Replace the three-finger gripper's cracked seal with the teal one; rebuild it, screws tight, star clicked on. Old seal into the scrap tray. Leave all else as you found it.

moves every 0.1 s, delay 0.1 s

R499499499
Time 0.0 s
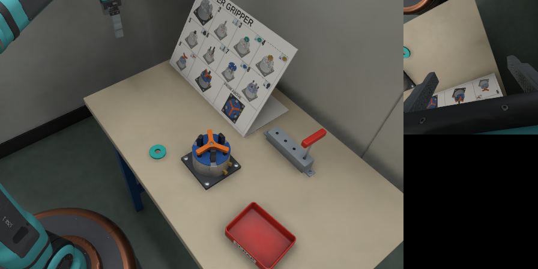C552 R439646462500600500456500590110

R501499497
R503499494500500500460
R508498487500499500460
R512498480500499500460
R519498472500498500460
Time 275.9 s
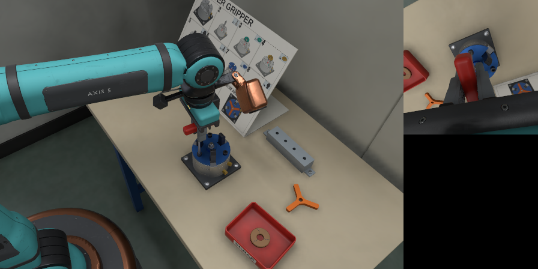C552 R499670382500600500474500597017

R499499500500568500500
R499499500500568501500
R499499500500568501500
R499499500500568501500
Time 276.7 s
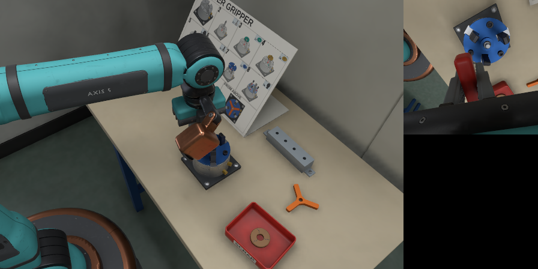C552 R499670382500600500599500517017

R499499500500566501500
R499496500500546501500
R499494500501520501500
R499492500501485501500
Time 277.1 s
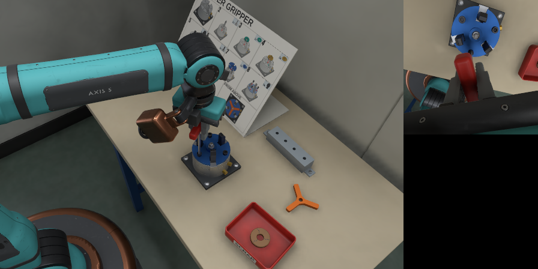C552 R500670382500600500586500450017

R499493500501459500500
R499496499500442500500
R499498499500437499500
R499499499500435499500
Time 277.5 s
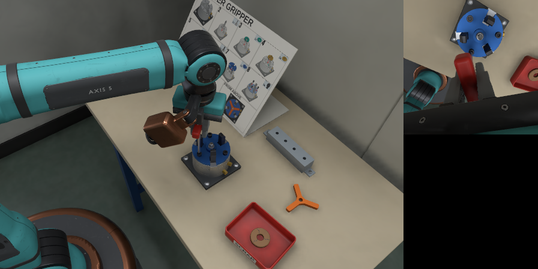C552 R499669382499600500600501495017

R499499500500435499500
R499499500500434499500
R499499500500434499500
R499498499500434499500
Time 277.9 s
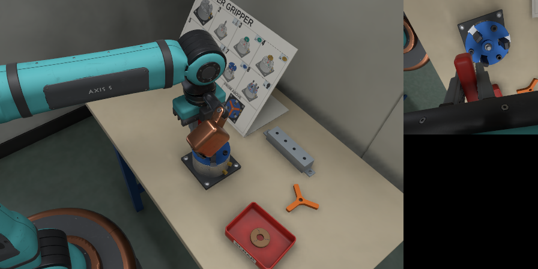C552 R499669382499600500573501568017

R499498499501434499500
R499498499501434500500
R499499500501434500500
R499499500500435500500
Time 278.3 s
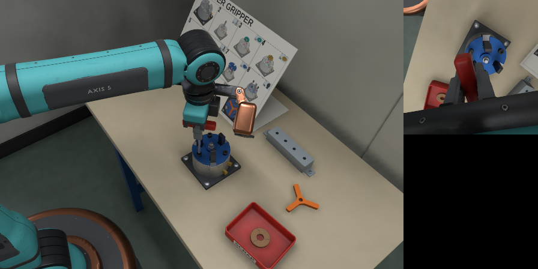C552 R499668382499600500501500600017

R499499500500435499500
R499499499501434499500
R499499499501434500500
R499499499501434500500
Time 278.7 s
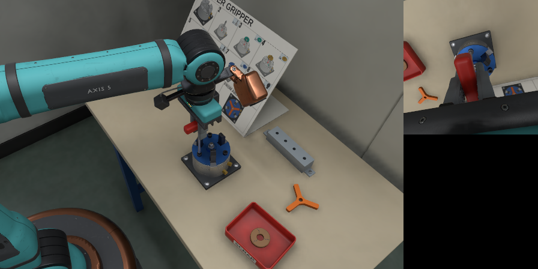C552 R499669382500600500429500570017

R499499500500434500500
R499498500500434500500
R499498500500434500500
R499498500500435500500
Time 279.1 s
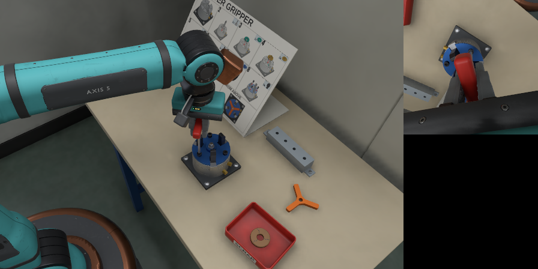C552 R499669382500600500400500497017

R499499499500435500500
R499499499500434501500
R500499500500434501500
R500499500500434501500
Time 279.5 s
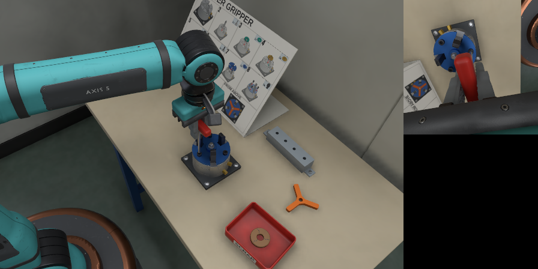C552 R499669382500600501433500426017

R499499500500434500500
R499499499500444500500
R499499500500465500500
hold
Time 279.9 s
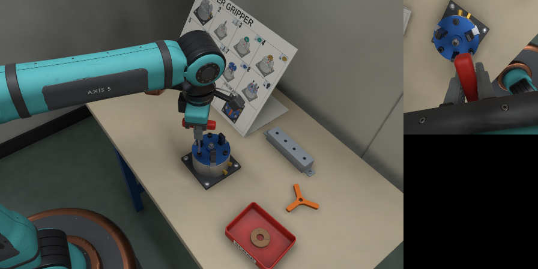C552 R499669382499600501501501400017

R499499500499497500500
hold
hold
R500499500
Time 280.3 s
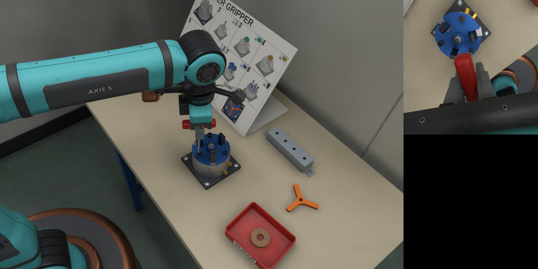C552 R499669382499600500507500400017

R500501500
R500503500
R499505499500501499500
R499504499500507499500
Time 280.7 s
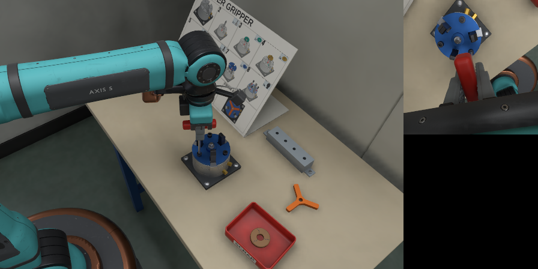C552 R500670382499600500507500400017

R499502499500517499500
R500500499500535500500
R500499499500552500500
R500499499500563500500
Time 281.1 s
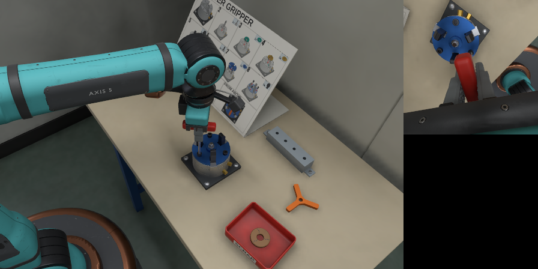C552 R500670382499600500471500404017

R499499499500567499500
R499499499500568499500
R499499499500568499500
R499499500500568499500
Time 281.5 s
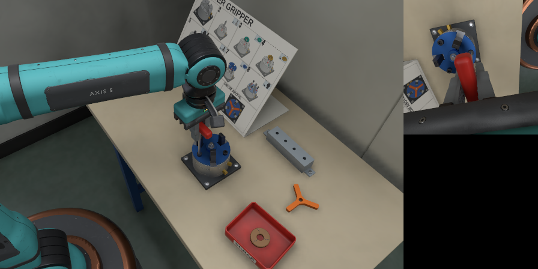C552 R500671382499600500410499456017

R499499500500568499500
R499499500500568498500
R499499500500567498500
R499499500500567499500
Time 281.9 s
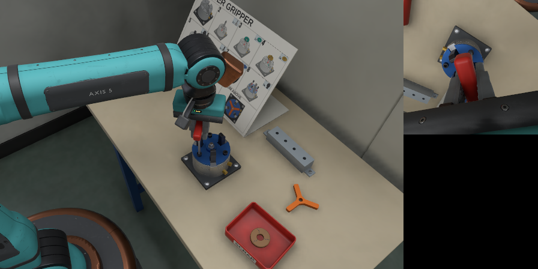C552 R499671382500600500407500537017

R500499500500567499500
R500499500500568499500
R500499500500568499500
R499499500500568499500
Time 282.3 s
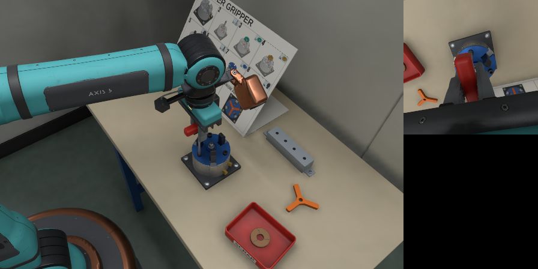C552 R499671382500600500464500593017

R499499500500568499500
R499499500500568499500
R500499500500568499500
R500499500500568500500
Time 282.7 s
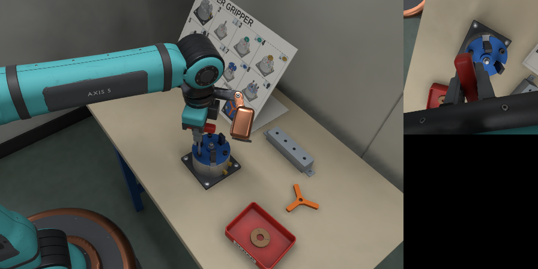C552 R499671382500600500545500589017

R500499500500568500500
R500499500500568500500
R500499500500568499500
R500499500500568499500
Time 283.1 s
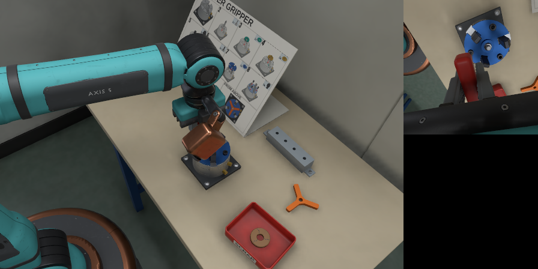C552 R499671382500600500596500527017

R500499500500568500500
R500499499501566500500
R500496499501547500500
R500494499501520499500
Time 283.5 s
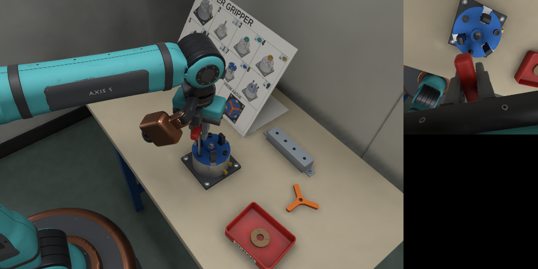C552 R500671382500600500588500452017

R499492500500486499500
R499493500500459499500
R499496500500442500500
R499498499499436500500
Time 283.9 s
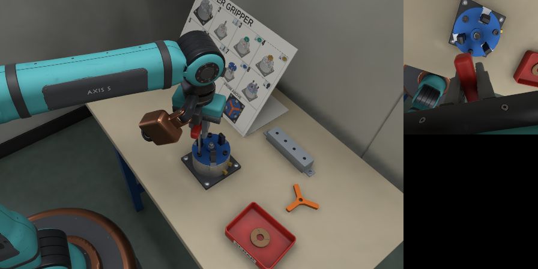C552 R500669382500600500599500485017

R499499499499435500500
R499498500499434499500
R499498500500434499500
R499499500500434499500
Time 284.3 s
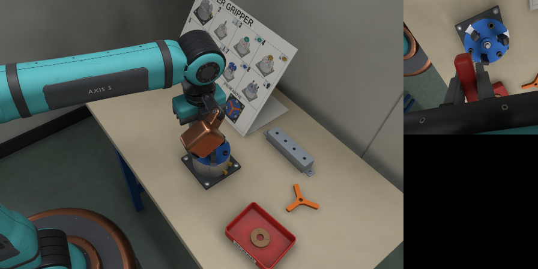C552 R500669382500600500579500561017

R499499499500434500500
R499499499500434500500
R499499499500434500500
R499499500500435500500
